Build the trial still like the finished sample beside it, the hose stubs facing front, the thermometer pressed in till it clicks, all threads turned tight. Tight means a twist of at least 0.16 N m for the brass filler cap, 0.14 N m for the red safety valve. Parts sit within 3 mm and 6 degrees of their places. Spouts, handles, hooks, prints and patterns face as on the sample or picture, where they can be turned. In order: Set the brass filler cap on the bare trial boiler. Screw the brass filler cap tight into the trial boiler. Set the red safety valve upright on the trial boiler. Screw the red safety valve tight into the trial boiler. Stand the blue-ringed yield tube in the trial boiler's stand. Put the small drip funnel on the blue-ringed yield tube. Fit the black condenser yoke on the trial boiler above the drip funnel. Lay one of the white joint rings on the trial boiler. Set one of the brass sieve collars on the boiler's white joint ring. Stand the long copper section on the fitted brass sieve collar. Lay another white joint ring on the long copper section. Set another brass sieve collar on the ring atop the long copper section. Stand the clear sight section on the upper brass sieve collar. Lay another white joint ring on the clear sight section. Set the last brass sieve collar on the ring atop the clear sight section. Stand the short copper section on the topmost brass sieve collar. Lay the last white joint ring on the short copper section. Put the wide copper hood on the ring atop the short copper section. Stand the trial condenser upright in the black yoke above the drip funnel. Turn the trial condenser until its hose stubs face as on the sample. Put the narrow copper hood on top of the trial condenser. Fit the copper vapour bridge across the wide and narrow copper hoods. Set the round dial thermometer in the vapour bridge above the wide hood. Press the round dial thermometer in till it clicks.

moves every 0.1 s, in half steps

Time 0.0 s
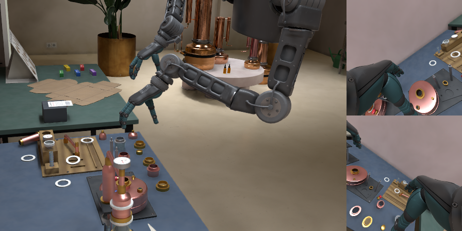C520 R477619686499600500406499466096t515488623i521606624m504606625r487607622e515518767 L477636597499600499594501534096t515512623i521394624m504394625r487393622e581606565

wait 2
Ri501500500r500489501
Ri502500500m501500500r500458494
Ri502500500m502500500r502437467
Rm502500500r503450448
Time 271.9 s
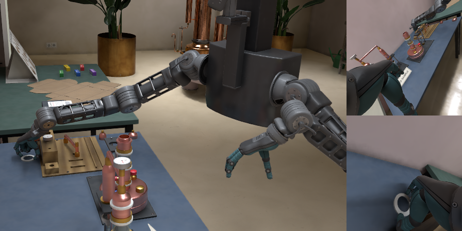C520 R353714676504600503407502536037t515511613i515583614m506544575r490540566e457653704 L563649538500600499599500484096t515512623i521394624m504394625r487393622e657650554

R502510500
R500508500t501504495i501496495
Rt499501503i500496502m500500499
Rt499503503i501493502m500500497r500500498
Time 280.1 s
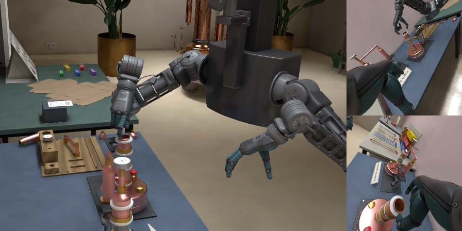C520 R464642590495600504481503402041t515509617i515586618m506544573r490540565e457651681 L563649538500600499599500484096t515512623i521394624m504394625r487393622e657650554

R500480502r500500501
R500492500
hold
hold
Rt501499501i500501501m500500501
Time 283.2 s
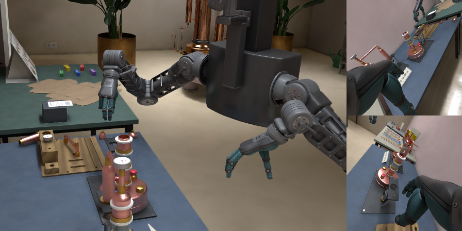C520 R444652655497600501489501401060t515509624i524585625m506584625r490540566e476656741 L563649538500600500599500484096t515512623i521394624m504394625r487393622e657650554

R506552610502496500500
R512552608502496498500
R516554605e609536530
R516556605500498498500e609514538
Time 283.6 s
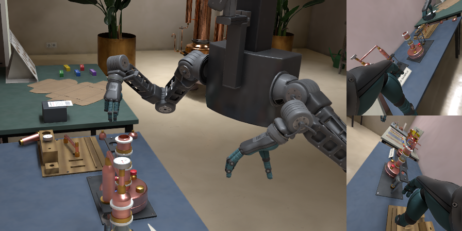C520 R447662677497600501491501400060t515509624i524585625m506584625r490540566e498666747 L563649538500600499599500484096t515512623i521394624m504394625r487393622e657650554

R518558605500496498500e607510532
R520558603e603500528
R520558601500496498500e597486530
R520556601e589484523
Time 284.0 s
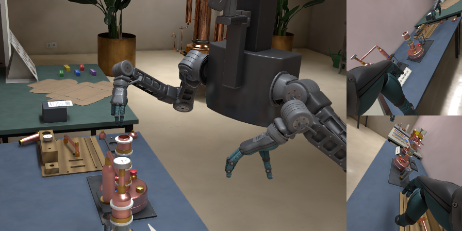C520 R451674698498600500495500400060t515509624i524585625m506584625r490540566e520666754 L563649538500600499599500484096t515512623i521394624m504394625r487393622e657650554

R518558603
R516558601502498500500
R516558599502496498500
R516558601500496498500
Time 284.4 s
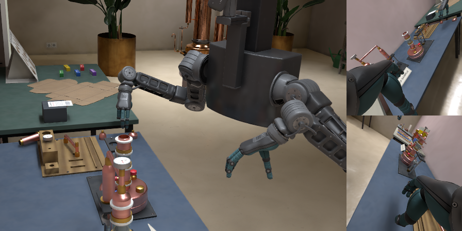C520 R454686719499600500496500400060t515509624i524585625m506584625r490540566e534665755 L563649538500600499599500484096t515512623i521394624m504394625r487393622e657650554

R516558603
R518554599500498500500
R519548593502496500500
R517536577
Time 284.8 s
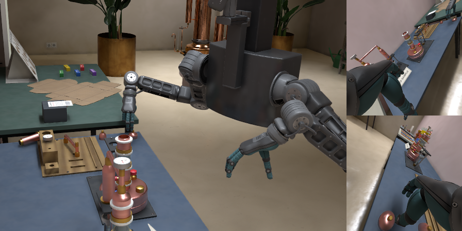C520 R458697739499600500499500400060t515509624i524585625m506584625r490540566e541663755 L563649538500600499599500484096t515512623i521394624m504394625r487393622e657650554

R514524556
R509514532
hold
R500502502
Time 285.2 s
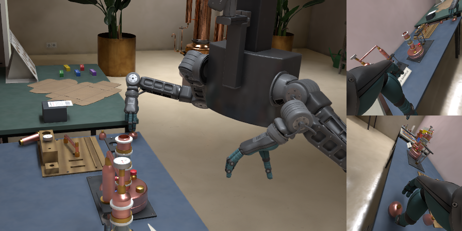C520 R460699745499600500499500400060t515509624i524585625m506584625r490540566e543662756 L563649538500600499599500484096t515512623i521394624m504394625r487393622e657650554

hold
hold
R500512500500498498500
R500526500
R498540500
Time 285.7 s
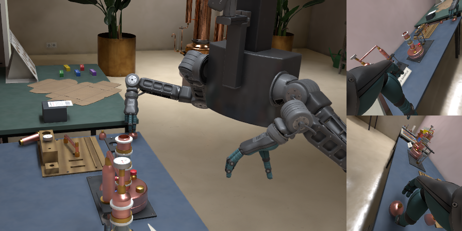C520 R460702745500600500500500400060t515509624i524585625m506584625r490540566e543662756 L563649538500600499599500484096t515512623i521394624m504394625r487393622e657650554

R500546500t500502500
R500544500t500507500i500497500m500498500r500500499
R500534500t500503500r500500499
R500518500t500506500i500497500m500497500
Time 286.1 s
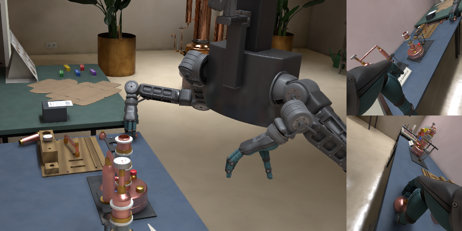C520 R459710745500600500500500400054t515514624i524582625m506583625r490540566e542664754 L563649538500600499599500484096t515512623i521394624m504394625r487393622e657650554

R500506500t500498500i500499500m500499500r500500501
Rt500498500
Rt500504500i500495500m500495500
Rt500505500
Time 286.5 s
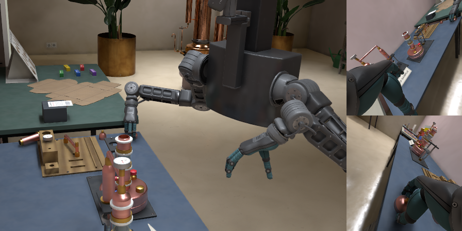C520 R459711745500600500500500400049t515515624i524579625m506579625r490540566e543664754 L563649538500600499599500484096t515512623i521394624m504394625r487393622e657650554

Ri500495500m500495500
Rt500504500i500495500m500495500
Ri500495500m500495500
Rt500499500i500499500m500495500
Rt500504500i499498500m500499500r500500499
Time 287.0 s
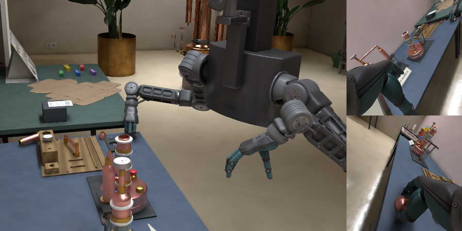C520 R459711745500600500500500400043t515516624i524574626m506573626r490540566e543664754 L563649538500600499599500484096t515512623i521394624m504394625r487393622e657650554

Rt501512498i499495499m500497499r500500497
Rt502519497i499492499m500495498
Ri499492498m500493497r500500497
Rt501518496i499489498m500491497r500500497
Rm500491498r500500497
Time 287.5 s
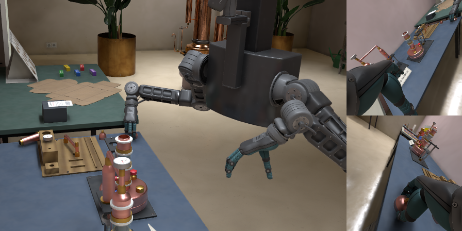C520 R459711745500600500500500400040t515519624i524574625m506573625r490540562e543664754 L563649538500600499599500484096t515512623i521394624m504394625r487393622e657650554

Rr500500497
Rr500501497
R500498500
R500494500i499490498r500501497
